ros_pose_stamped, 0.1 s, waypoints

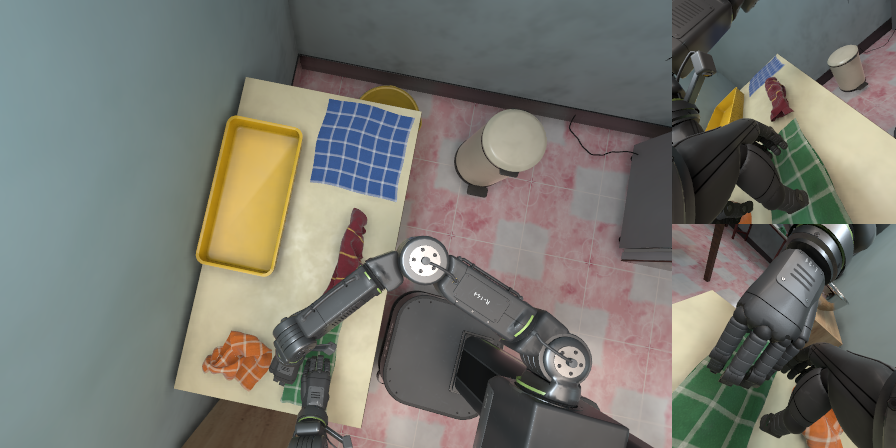R 555 -10 68, 0 -1 -100, 7 100 -1, 56, tips 12 5 104, 17 74 105, 3 74 105, -10 74 102, -23 76 91. L 479 8 68, 0 1 -100, -17 99 1, 56, tips 13 -5 104, 18 -74 106, 4 -74 105, -11 -74 102, -23 -76 91. Base. Camera 525 -288 995, 2 -7 -100, -97 -26 0
right_pose: {position: {x: 0.5552, y: -0.0097, z: 0.0685}, orientation: {x: -0.037, y: -0.999, z: 0.007, w: 0.000}}
right_gripper: {position: 0.0559}
right_thumb: {thumb_x: 0.0123, thumb_y: 0.0050, thumb_z: 0.1042}
right_index: {index_x: 0.0174, index_y: 0.0735, index_z: 0.1050}
right_middle: {middle_x: 0.0033, middle_y: 0.0736, middle_z: 0.1053}
right_ring: {ring_x: -0.0104, ring_y: 0.0740, ring_z: 0.1024}
right_little: {little_x: -0.0233, little_y: 0.0759, little_z: 0.0914}
left_pose: {position: {x: 0.4790, y: 0.0076, z: 0.0682}, orientation: {x: -0.084, y: 0.996, z: 0.006, w: 0.001}}
left_gripper: {position: 0.0560}
left_thumb: {thumb_x: 0.0128, thumb_y: -0.0051, thumb_z: 0.1041}
left_index: {index_x: 0.0177, index_y: -0.0739, index_z: 0.1056}
left_middle: {middle_x: 0.0036, middle_y: -0.0735, middle_z: 0.1052}
left_ring: {ring_x: -0.0106, ring_y: -0.0740, ring_z: 0.1021}
left_little: {little_x: -0.0234, little_y: -0.0760, little_z: 0.0914}
base: {forward: 0.0000, left: 0.0000, turn_left: 0.000}

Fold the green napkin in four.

right_pose: {position: {x: 0.5513, y: -0.0002, z: 0.0356}, orientation: {x: 0.016, y: -1.000, z: -0.005, w: 0.002}}
right_gripper: {position: 0.0561}
right_thumb: {thumb_x: 0.0124, thumb_y: 0.0050, thumb_z: 0.1042}
right_index: {index_x: 0.0174, index_y: 0.0737, index_z: 0.1050}
right_middle: {middle_x: 0.0034, middle_y: 0.0740, middle_z: 0.1053}
right_ring: {ring_x: -0.0104, ring_y: 0.0742, ring_z: 0.1024}
right_little: {little_x: -0.0231, little_y: 0.0760, little_z: 0.0915}
left_pose: {position: {x: 0.4711, y: -0.0020, z: 0.0348}, orientation: {x: -0.035, y: 0.999, z: -0.001, w: 0.002}}
left_thumb: {thumb_x: 0.0129, thumb_y: -0.0052, thumb_z: 0.1041}
left_index: {index_x: 0.0177, index_y: -0.0740, index_z: 0.1056}
left_middle: {middle_x: 0.0036, middle_y: -0.0737, middle_z: 0.1052}
left_ring: {ring_x: -0.0106, ring_y: -0.0742, ring_z: 0.1020}
left_little: {little_x: -0.0232, little_y: -0.0750, little_z: 0.0915}
base: {forward: -0.0008, left: 0.0001, turn_left: 0.000}
